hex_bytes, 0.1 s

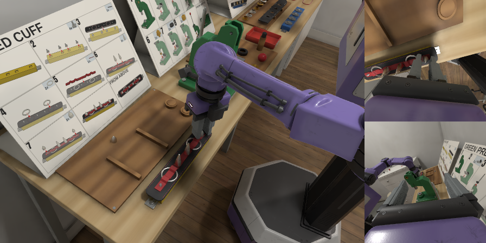R 154 299 964, -43 7 -90, -87 22 44, 94. L 103 524 489, 1 100 0, 87 -1 49, 22. Camera 574, 7 71 70, 100 -10 0

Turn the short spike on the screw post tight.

8008008008008008000008008008007F87FA55AC43
